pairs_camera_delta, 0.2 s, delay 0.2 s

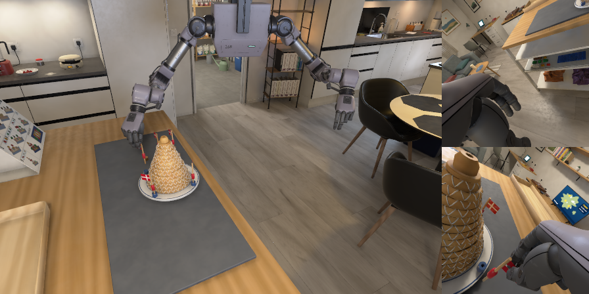R -352 -10 1118, 0 87 49, -24 47 -85, 0, tips 15 42 124, 21 55 125, 5 52 125, -12 43 56, -28 39 52. L 544 -107 1226, -1 85 53, 31 -50 81, 42, tips 15 -19 124, 23 -76 125, 5 -75 125, -11 -40 66, -27 -38 59. Base. Camera 1583, 1 -85 -53

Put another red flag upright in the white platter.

R: position x=+9 y=+17 z=-30 rotation rx=-0.1 ry=-9.1 rz=-4.0 thumb thumb_x=+1 thumb_y=+11 thumb_z=-4 index index_x=+0 index_y=-5 index_z=-2 middle middle_x=+0 middle_y=-6 middle_z=-3 ring ring_x=+0 ring_y=+0 ring_z=+0 little little_x=+0 little_y=+0 little_z=+0 | L: position x=+0 y=+0 z=+0 rotation rx=+0.0 ry=+0.0 rz=+0.1 grip=-1 thumb thumb_x=+0 thumb_y=+0 thumb_z=+0 index index_x=+0 index_y=+0 index_z=+0 middle middle_x=+0 middle_y=+1 middle_z=+0 ring ring_x=+0 ring_y=+0 ring_z=+0 little little_x=+0 little_y=+0 little_z=-1 | base forward=+0 left=+0 turn_left=+0.0
